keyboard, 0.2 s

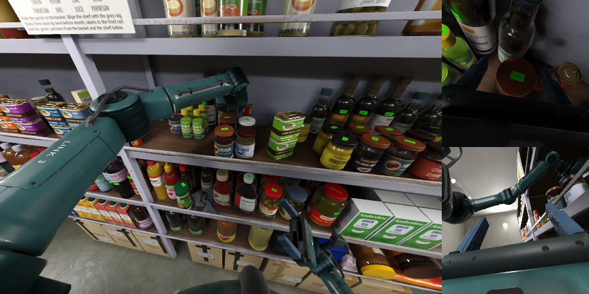R 172 392 215, -62 -75 23, 34 1 94, 100. L 34 232 609, -4 68 73, 100 -2 7, 89. Base. Head 10 35. Camera 1438, 0 57 82, 100 0 0

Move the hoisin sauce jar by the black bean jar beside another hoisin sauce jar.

L> d3 f9 s3 k2 e1
